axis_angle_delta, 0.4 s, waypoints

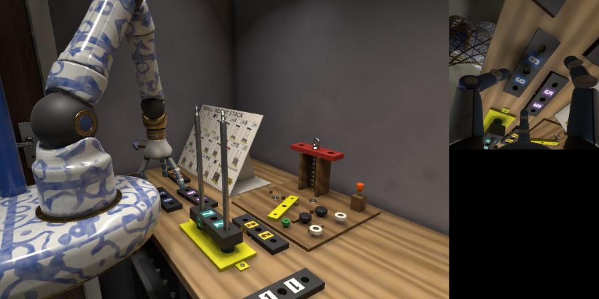R 316 244 71, 0 0 -100, 100 0 0, 117, tips 0 -36 146, 68 41 147, -73 42 146. Base. Camera 21 -615 431, 52 81 -28, 84 -54 -3

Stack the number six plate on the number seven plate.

position: 0.4 0.1 -5.9; rotation: 0.75 -0.66 0.01 0.7; gripper: 11.6; thumb: 0.0 0.0 0.0; index: 0.0 0.0 0.0; middle: 0.0 0.0 0.0
base: 0.0 0.0 0.0
